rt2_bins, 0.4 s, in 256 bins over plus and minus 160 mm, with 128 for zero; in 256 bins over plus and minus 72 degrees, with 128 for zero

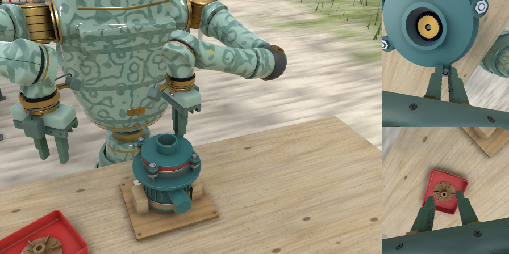R 457 -253 241, -1 0 -100, 61 79 -1, 36. L 408 49 202, 1 0 -100, -98 -20 -1, 12. Base. Camera 1072 -221 720, -74 34 -58, 39 92 4

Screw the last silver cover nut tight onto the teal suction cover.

0 128 128 128 128 128 128 172 128 128 129 128 128 113 255 128 128 128
